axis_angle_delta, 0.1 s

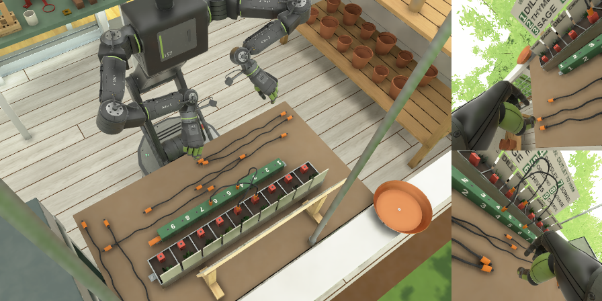R 428 -139 919, 6 -23 -97, 98 -19 10, 15, tips 15 26 125, 15 68 125, 7 43 74, -10 40 66, -21 40 59. L 408 227 985, 8 28 -96, -96 -25 -16, 14, tips 15 -26 124, 15 -68 125, 7 -44 74, -10 -40 66, -21 -39 59. Base. Camera 1137 -503 2206, -43 31 -85, 55 83 3

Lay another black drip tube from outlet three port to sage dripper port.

right position: -0.2 1.2 -0.7; rotation: -0.96 0.23 0.17 8.9; gripper: 1.5; thumb: 0.0 0.0 0.0; index: 0.0 0.1 0.0; middle: 0.0 0.0 0.0; ring: 0.0 0.0 0.0; little: 0.0 0.0 0.0
left position: -0.1 1.7 -2.0; rotation: 0.92 0.33 -0.22 9.2; gripper: 1.4; thumb: 0.0 0.0 0.0; index: 0.0 0.0 0.0; middle: 0.0 0.0 0.0; ring: 0.0 0.0 -0.1; little: 0.0 0.0 -0.1
base: 0.0 0.0 0.0
